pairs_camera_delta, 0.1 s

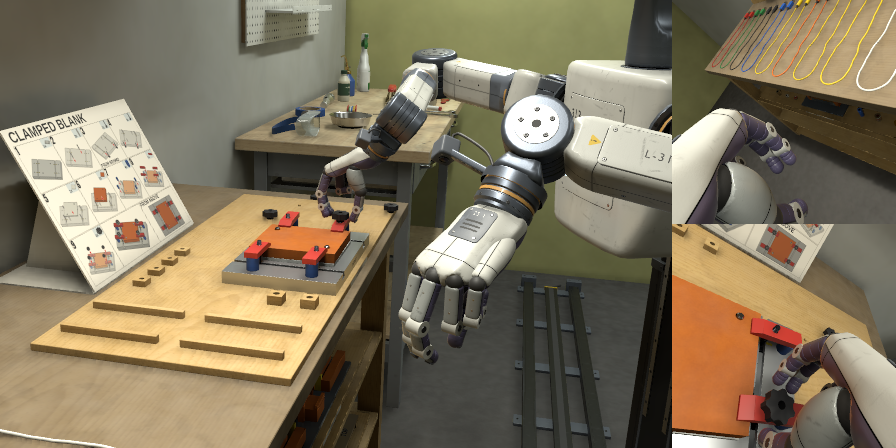R 9 -22 1490, -6 95 30, -85 -21 48, 41, tips 15 18 124, 24 74 125, 6 75 125, -10 40 60, -22 40 55. L 103 115 769, -7 96 28, 73 -14 67, 32, tips 15 -23 124, 23 -70 126, 6 -70 125, -10 -40 66, -22 -39 59. Base. Camera 494, 3 -96 -29

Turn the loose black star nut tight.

R: position x=+0 y=+1 z=+1 rotation rx=+0.3 ry=-12.0 rz=-3.6 grip=-2 thumb thumb_x=+0 thumb_y=+1 thumb_z=+0 index index_x=+0 index_y=-1 index_z=+0 middle middle_x=+0 middle_y=-1 middle_z=+0 ring ring_x=+0 ring_y=+0 ring_z=+3 little little_x=+1 little_y=-1 little_z=+3 | L: position x=+0 y=+0 z=+0 grip=-1 thumb thumb_x=+0 thumb_y=+0 thumb_z=+0 middle middle_x=+0 middle_y=+0 middle_z=+0 ring ring_x=+0 ring_y=+0 ring_z=+0 little little_x=+0 little_y=+0 little_z=-1 | base forward=+0 left=+0 turn_left=+0.0
